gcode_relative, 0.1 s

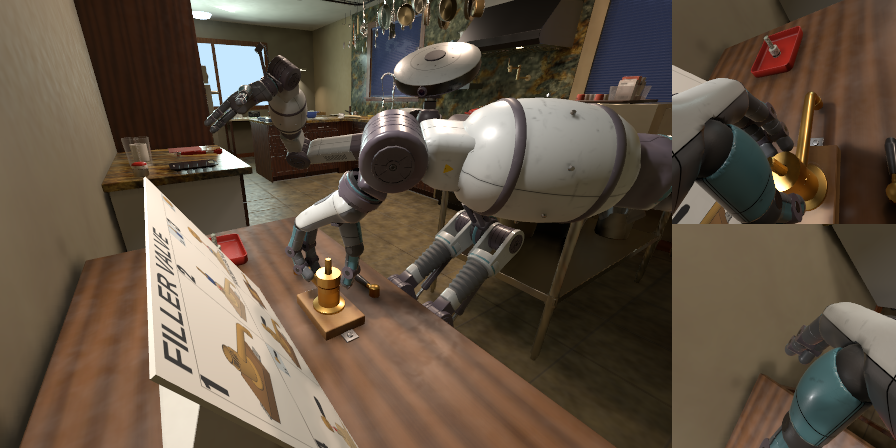R 751 -230 334, 62 69 -36, 54 -72 -44, 119, tips 21 -14 152, 30 130 154, 6 130 155. L 693 341 89, -2 1 -100, -56 83 2, 50, tips 21 -23 153, 34 -93 155, 9 -94 155. Camera 886 757 375, -41 -82 -39, -89 45 -1

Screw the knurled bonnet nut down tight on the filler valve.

T2 G91 G1 X0.0 Y0.0 Z0.0 A0.1 B0.1 C8.0 S50.0
